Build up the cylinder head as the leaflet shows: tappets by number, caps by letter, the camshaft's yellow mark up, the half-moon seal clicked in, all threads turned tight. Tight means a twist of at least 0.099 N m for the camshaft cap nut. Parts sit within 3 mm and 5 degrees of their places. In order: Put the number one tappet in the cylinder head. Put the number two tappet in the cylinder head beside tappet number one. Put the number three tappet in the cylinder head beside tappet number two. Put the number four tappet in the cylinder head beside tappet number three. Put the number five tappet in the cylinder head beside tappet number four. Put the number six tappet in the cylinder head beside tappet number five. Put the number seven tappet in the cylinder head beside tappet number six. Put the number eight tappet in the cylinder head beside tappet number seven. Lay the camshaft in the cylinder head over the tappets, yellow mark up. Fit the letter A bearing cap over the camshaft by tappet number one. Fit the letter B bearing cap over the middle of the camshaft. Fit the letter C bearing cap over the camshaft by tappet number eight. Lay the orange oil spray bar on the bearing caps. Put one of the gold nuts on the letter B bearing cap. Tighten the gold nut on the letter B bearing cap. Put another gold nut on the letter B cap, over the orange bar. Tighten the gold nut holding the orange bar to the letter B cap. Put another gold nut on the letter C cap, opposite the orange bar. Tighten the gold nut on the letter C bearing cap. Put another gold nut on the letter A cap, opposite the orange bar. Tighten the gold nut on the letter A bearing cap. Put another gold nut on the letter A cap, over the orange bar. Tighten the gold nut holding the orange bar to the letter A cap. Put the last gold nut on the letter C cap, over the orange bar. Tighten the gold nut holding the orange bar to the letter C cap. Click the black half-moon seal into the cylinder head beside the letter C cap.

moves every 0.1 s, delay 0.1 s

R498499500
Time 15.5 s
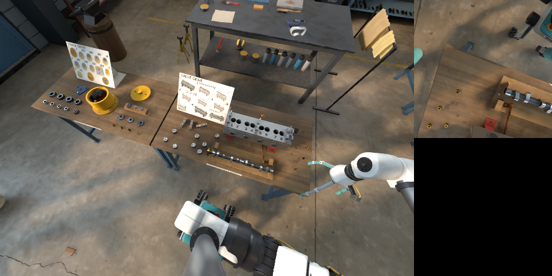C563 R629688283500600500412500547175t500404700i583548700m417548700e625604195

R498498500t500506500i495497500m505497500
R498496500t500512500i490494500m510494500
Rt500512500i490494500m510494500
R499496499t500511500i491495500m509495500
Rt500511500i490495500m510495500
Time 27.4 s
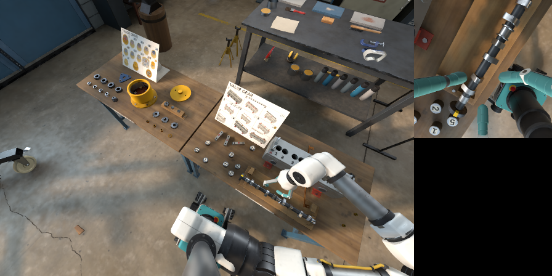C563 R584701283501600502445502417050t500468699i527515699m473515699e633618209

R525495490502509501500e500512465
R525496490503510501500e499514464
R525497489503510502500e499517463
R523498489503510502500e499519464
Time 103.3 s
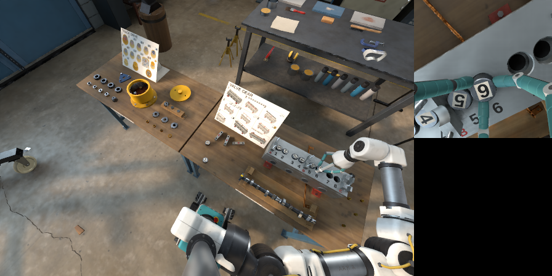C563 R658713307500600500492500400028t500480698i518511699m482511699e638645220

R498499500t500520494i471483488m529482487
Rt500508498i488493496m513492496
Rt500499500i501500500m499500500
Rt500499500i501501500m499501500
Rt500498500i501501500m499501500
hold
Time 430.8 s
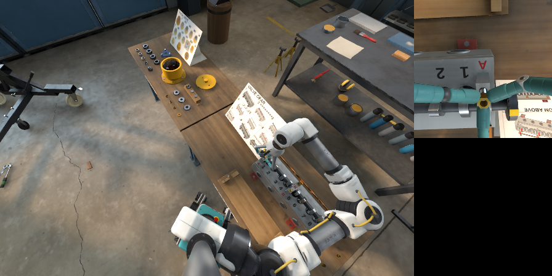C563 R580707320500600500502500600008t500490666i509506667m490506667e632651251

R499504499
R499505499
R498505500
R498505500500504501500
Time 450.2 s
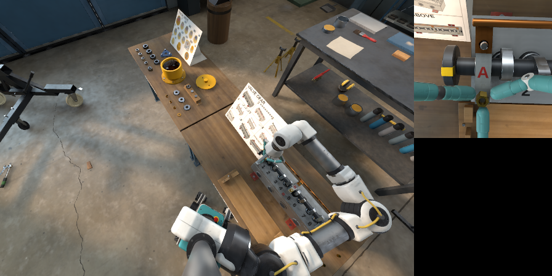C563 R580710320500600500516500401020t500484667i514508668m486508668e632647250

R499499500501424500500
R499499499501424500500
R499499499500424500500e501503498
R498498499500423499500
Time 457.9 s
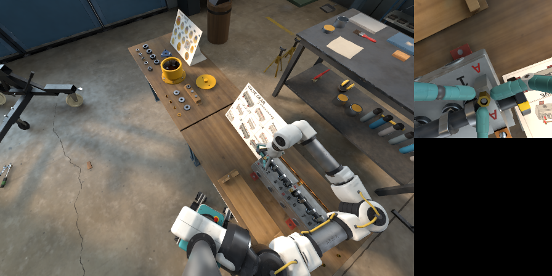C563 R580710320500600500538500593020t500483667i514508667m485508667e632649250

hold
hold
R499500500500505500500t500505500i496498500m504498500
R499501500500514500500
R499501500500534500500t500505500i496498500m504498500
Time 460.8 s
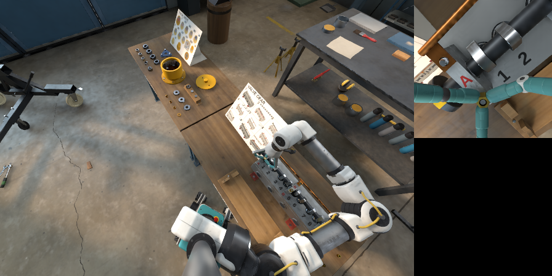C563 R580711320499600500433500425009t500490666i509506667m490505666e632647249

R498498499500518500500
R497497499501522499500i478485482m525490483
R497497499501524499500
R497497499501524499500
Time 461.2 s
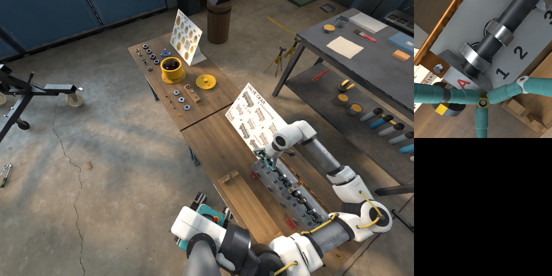C563 R580711320499600500421499438008t500491665i508506666m490504666e632647249

R498497499500524500500e501497497
R498497499500524500500
R498497499500525499500
R497497499500525499500
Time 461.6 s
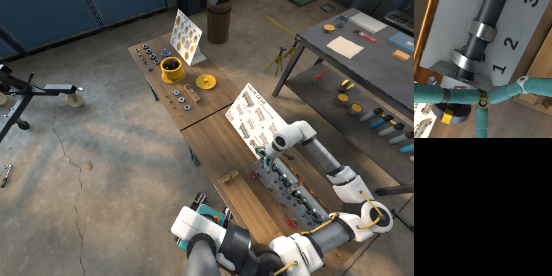C563 R579711320499600500408499462008t500491665i508506666m490504666e632646249

R497497499500525499500
R498497499500524500500
R498497499501524500500
R498497499501524499500t500518489i478484482m526491483
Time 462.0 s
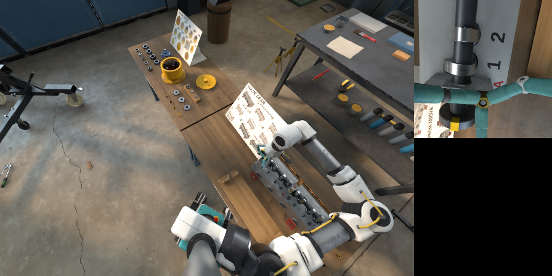C563 R579711320499600500401499489008t500491665i508506666m490504666e632646249

R498497499500525499500
R498497499500525499500
R497497499500525500500
R498497499500524500500
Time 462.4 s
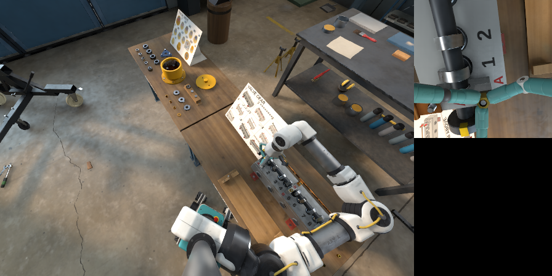C563 R580711320499600500401499517008t500491665i509506666m490504666e632646249

R498497499500524500500
R498497499500525499500e500496499
R498497499500525499500
R498497499500525499500t500517489i477483481m526491482
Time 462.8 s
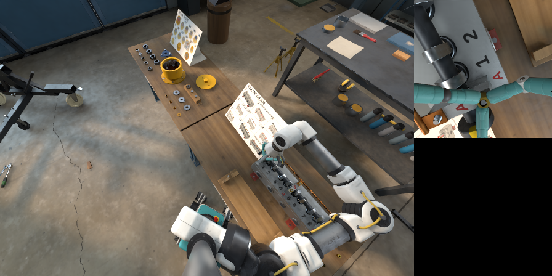C563 R580711320499600500410499543008t500491665i509506666m490505666e632646249

R498498499500525500500
R497498499500525500500
R497498499500524499500
R497498498500517499500i474486480
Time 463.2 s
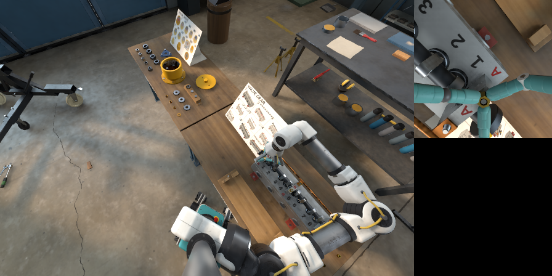C563 R580711320499600500425499567009t500491666i512505667m491507666e632645249

hold
Rm523487483
hold
hold
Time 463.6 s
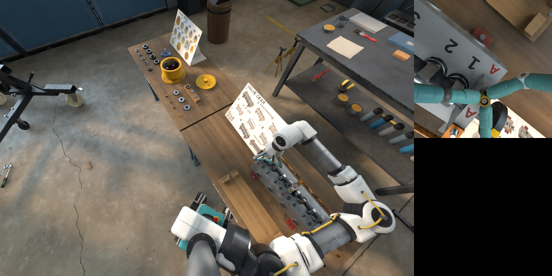C563 R580711320499600500436499577010t500491666i513504667m493508666e632645249

R498498499500500500500t500517490i472488480m522486483
hold
hold
hold
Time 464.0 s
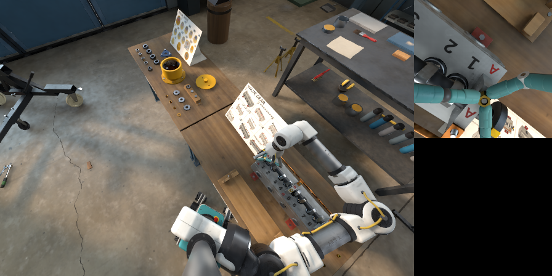C563 R580711320498600500436499577010t500491666i513504667m493508666e632645249

R498499499500500500500i471489480
hold
hold
hold
Rt500512494i478492487m516489489
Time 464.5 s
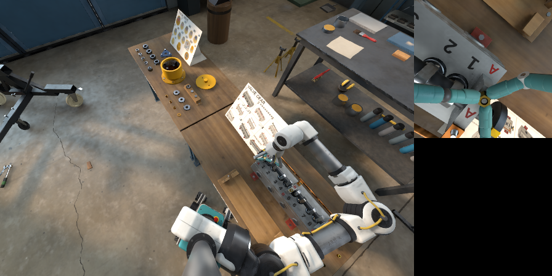C563 R580711320497600500437498577010t500490666i513504667m492508666e632645248

Rt500504498i493497497m505497497
Rt500499500i500500501m500500501
Rt500499499i501501500m499501500
Rt500498499i502501500m498501500
Rt500498500m498501500
Rt500494500i505504500m493503500
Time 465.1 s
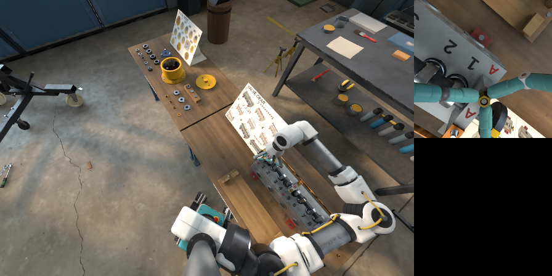C563 R580711320498600500437498577014t500488666i514505667m491509667e632645249

R499499500t500493501i503504500m493502500
Rm495501500
Rt500498501i499502500m498499500
R499495499500500499500
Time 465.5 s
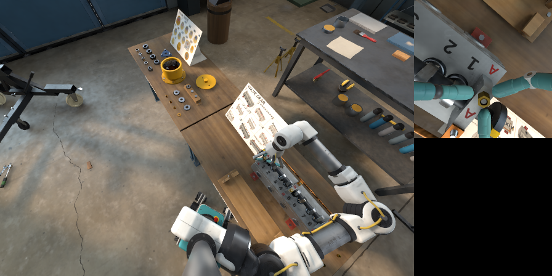C563 R580711320498600500436499577026t500481667i518509667m484511667e632645249

R498483497500500498500
R501472490500499498500
R512471470500495499500
R525479448500491499500
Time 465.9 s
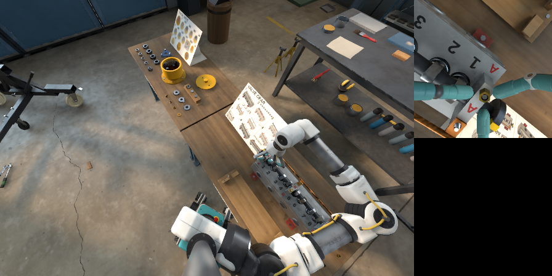C563 R580706319500600500436499577026t500481667i517510667m484510667e632643248

R536487431500484500500
R541491423500477500500
R542493420500471500500
R541493420499467500500
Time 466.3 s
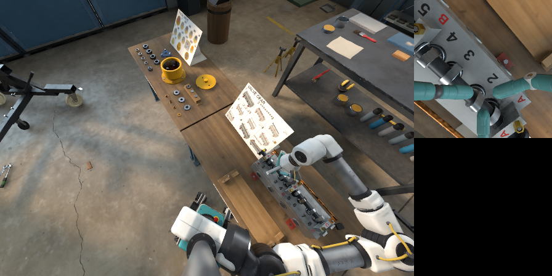C563 R592702298500600501423499564026t500481667i517510667m484510667e638643227

R541493419499463499500
R540493420499460499500
R541494420499458499500
R541494420499456499500
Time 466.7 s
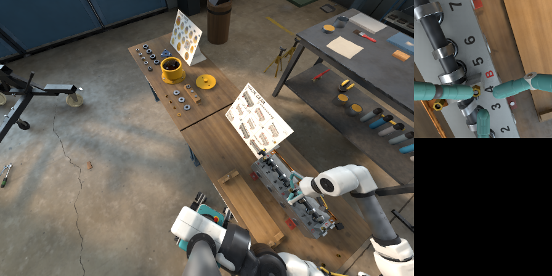C563 R605700272500600502404499527026t500481667i517510667m484510667e637648195

R541494420499455499500e461516406
R541495420499454499500e454519414
R540500420499454499500
R540507421499454499500e440503424
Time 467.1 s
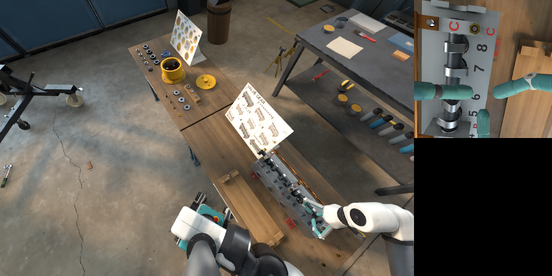C563 R619698246500600501403500478026t500481667i517510667m484510667e625652165

R540517422499454499500e433484427
R539525424499455499500e431472435
R537536429499457498500e438481449
R535547435499459498500
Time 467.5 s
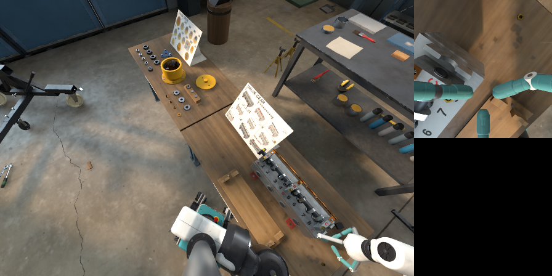C563 R632705221499600501426500433026t500481667i517510667m484510667e605651142

R531559443500462498500
R527567449500465499500e469508481
R524571453500469499500e477511487
R521569459500474499500e486512492
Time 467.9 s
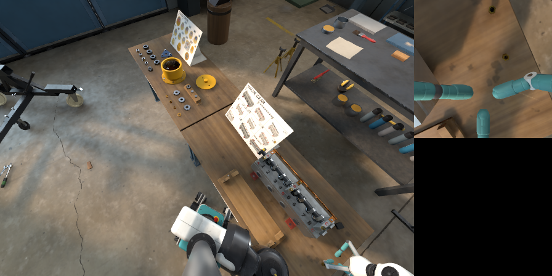C563 R642724202500600500459500409026t500481667i517510667m484510667e590649131

R516562469500482498500e492513496
R510550480500489498500
R504532490
R501515497
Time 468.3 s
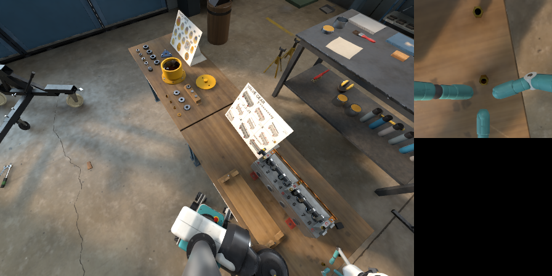C563 R647744193500600500479500402026t500481667i517510667m484510667e586653129

hold
hold
hold
hold
hold
